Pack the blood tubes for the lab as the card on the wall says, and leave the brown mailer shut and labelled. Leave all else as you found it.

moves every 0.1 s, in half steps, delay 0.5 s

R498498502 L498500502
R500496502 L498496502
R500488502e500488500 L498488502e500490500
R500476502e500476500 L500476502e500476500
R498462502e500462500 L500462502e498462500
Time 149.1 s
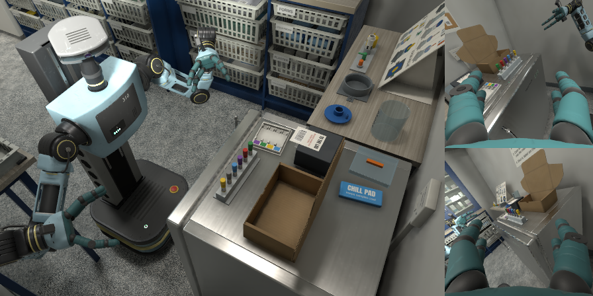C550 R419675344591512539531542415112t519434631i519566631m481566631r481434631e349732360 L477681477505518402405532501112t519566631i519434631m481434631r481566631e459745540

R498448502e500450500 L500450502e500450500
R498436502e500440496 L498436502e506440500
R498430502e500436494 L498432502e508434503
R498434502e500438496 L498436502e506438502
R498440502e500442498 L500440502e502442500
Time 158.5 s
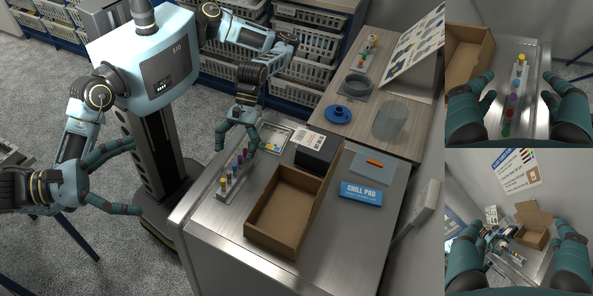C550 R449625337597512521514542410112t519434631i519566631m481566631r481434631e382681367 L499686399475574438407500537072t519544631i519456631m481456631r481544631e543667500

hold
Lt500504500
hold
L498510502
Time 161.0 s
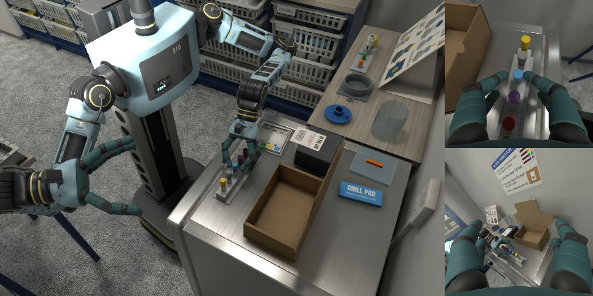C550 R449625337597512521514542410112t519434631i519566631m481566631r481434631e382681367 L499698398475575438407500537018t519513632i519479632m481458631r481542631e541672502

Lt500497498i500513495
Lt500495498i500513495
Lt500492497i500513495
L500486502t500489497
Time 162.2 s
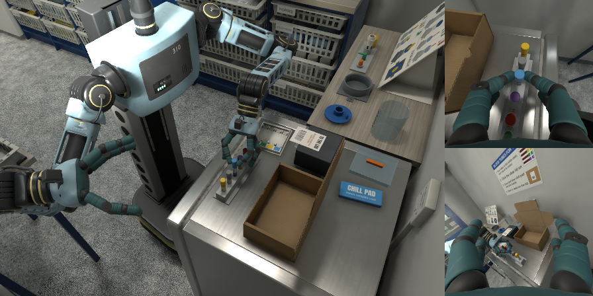C550 R449625337597512521514542410112t519434631i519566631m481566631r481434631e382681367 L499690398475574438407500537011t519514632i519487632m481458631r481542631e542668500

L566486590555486451500
Re500500500 L600508589553484451500e507416512
L621524582551480451500e510404533
L629540577549476451500e506400536
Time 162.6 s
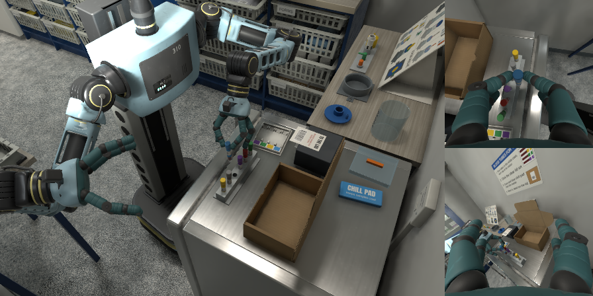C550 R449625337597512521514542410112t519434631i519566631m481566631r481434631e382681367 L493676406487586451407506536012t519512631i519485631m481458631r481542631e543656491

L630554571549474453500t500499500i500503499e496404526
L618566568549472453500i500505498e486414503
L598576562547468453500t500499500i500507498e475420476
L573574555543470457500t500498499i500509497e471444454
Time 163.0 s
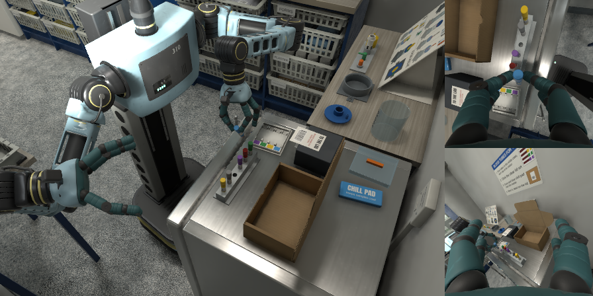C550 R449625337597512521514542410112t519434631i519566631m481566631r481434631e382681367 L506676421514597478408521532011t519513631i519485632m481458631r481542631e544643492

L545564545534474464500t500497498i500511496e471466446
L524546532524482475500t500495498i500512496e475480452
L511526519e482482471
L505512510506494494500e487486483
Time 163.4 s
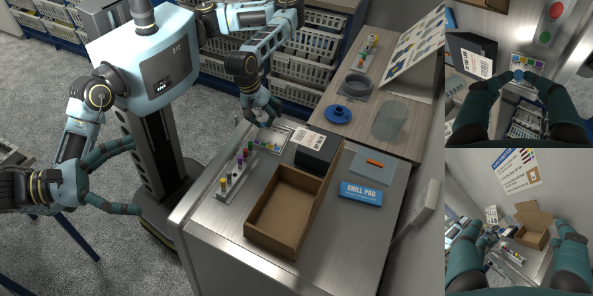C550 R449625337597512521514542410112t519434631i519566631m481566631r481434631e382681367 L527688433541590511411538525012t519514632i519486632m481458631r481542631e543629494

hold
hold
hold
hold
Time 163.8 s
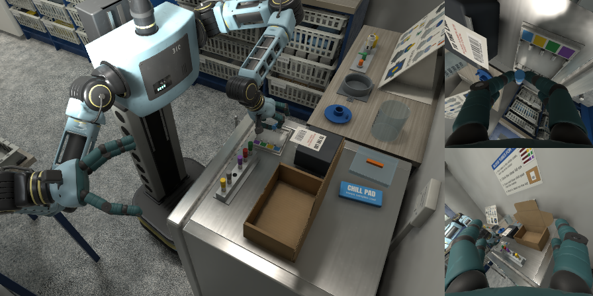C550 R449625337597512521514542410112t519434631i519566631m481566631r481434631e382681367 L531695438551582527414546522011t519515632i519488631m481458631r481542631e539624486

L504512494490502499500
L507524484484504501500
L511536479484504501500
L514538477488504501500
L515536479
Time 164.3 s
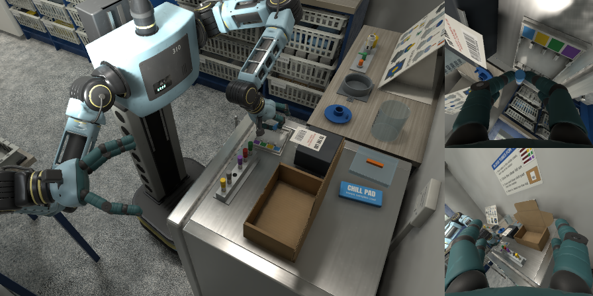C550 R449625337597512521514542410112t519434631i519566631m481566631r481434631e382681367 L532695439551581529414546522011t519515632i519488631m481458631r481542631e538622485

L515530485
L510522495
L510510505
L505504508
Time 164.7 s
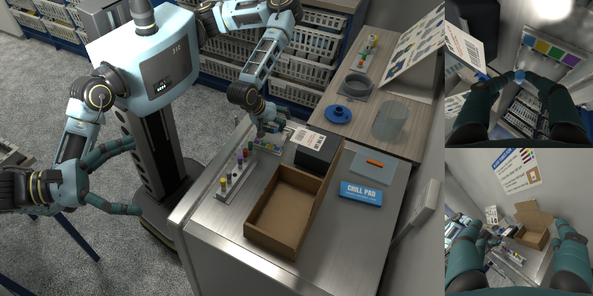C550 R449625337597512521514542410112t519434631i519566631m481566631r481434631e382681367 L533699436551583523414547520011t519515632i519488631m481458631r481542631e539625485

hold
hold
hold
Lt500509500i500490500
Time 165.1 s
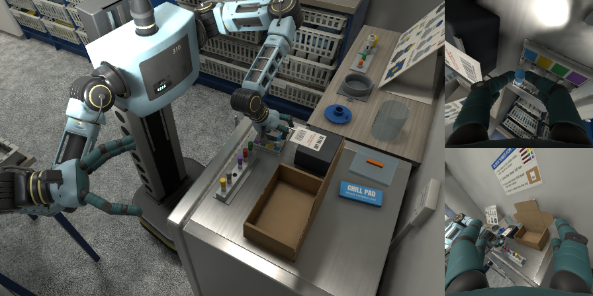C550 R449625337597512521514542410112t519434631i519566631m481566631r481434631e382681367 L536704433551583521414548520011t519515632i519488631m481458631r481542631e539627484

Lt500515499i500491499
Lt500517498i500492498
Lt500507499i500492499
Lt500496500i500497500
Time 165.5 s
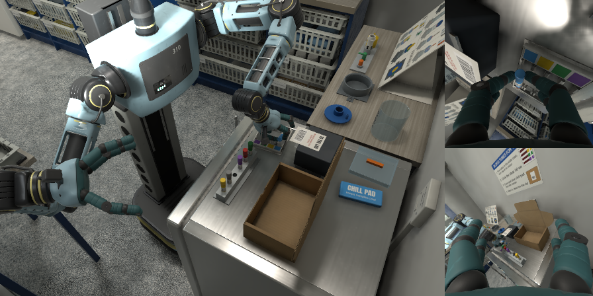C550 R449625337597512521514542410112t519434631i519566631m481566631r481434631e382682367 L536704434551583520414548520011t519515632i519488631m481458631r481542631e540627485

Lt500492501i500499501
Lt500493501i500501501
hold
Lt500498500
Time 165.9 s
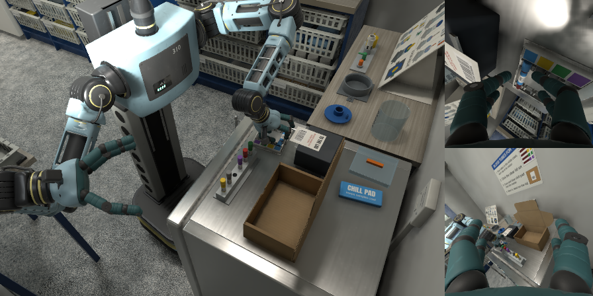C550 R449625337597512521514542410112t519434631i519566631m481566631r481434631e382682367 L536704434551583520414548520035t519530630i519479630m481458631r481542631e540627485

hold
hold
L491478515
L481454521498500504500
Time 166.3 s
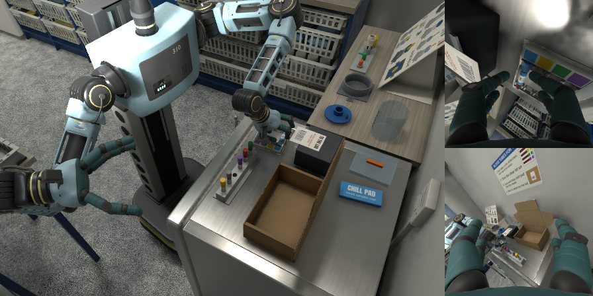C550 R449625337597512521514542410112t519434631i519566631m481566631r481434631e382682367 L536704434551583520414548520027t519522631i519478631m481458631r481542631e540627485

L458424503487502513500
L440408472476504525500
L418408437464506536500
L405418414455506543500
L394436399447508547500
L391456391443508548500e501510490
